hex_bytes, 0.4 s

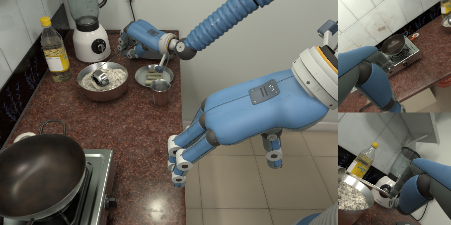R -186 631 1062, -55 71 43, -58 -70 41, 0, tips 26 60 197, 37 84 200, 7 84 199, -22 85 192. L 116 436 332, 0 100 0, 100 0 -1, 154, tips 27 17 196, 37 -167 198, 7 -168 200, -22 -169 194. Camera 749, 0 69 73, 100 -1 0

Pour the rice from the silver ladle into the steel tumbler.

65C8257EA8037D87EAFFF800800800800800800800800800800800800800800800800800800000800800800800800800800800800800800800
